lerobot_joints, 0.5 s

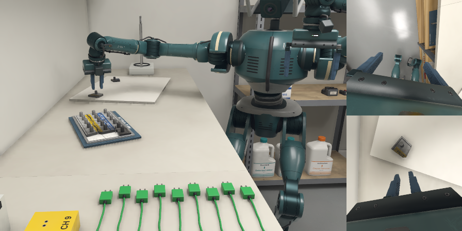R joints 65 90 -54 71 -112 109 111, 289 -706 82, -25 -23 -94, -70 72 0, 24. L joints 126 27 -105 81 -59 98 -128, 481 129 226, 0 0 -100, 0 -100 0, 110. Torso joints 246. Base. Camera 1433 73 391, -89 -33 -31, -35 94 0
{"right_j1.pos": 65.4, "right_j2.pos": 90.2, "right_j3.pos": -54.4, "right_j4.pos": 70.8, "right_j5.pos": -112.3, "right_j6.pos": 108.6, "right_j7.pos": 111.3, "right_grip.pos": 22, "left_j1.pos": 125.9, "left_j2.pos": 26.8, "left_j3.pos": -104.7, "left_j4.pos": 80.8, "left_j5.pos": -59.1, "left_j6.pos": 97.6, "left_j7.pos": -128.1, "left_grip.pos": 100, "t1.pos": 245.5, "forward.pos": 0.0, "left.pos": 0.0, "turn_left.pos": 0.0}

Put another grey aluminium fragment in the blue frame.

{"right_j1.pos": 64.2, "right_j2.pos": 89.3, "right_j3.pos": -54.1, "right_j4.pos": 55.4, "right_j5.pos": -117.3, "right_j6.pos": 109.6, "right_j7.pos": 115.5, "right_grip.pos": 22, "left_j1.pos": 125.9, "left_j2.pos": 26.8, "left_j3.pos": -104.7, "left_j4.pos": 80.8, "left_j5.pos": -59.1, "left_j6.pos": 97.6, "left_j7.pos": -128.1, "left_grip.pos": 100, "t1.pos": 245.5, "forward.pos": 0.2, "left.pos": 0.0, "turn_left.pos": 0.0}
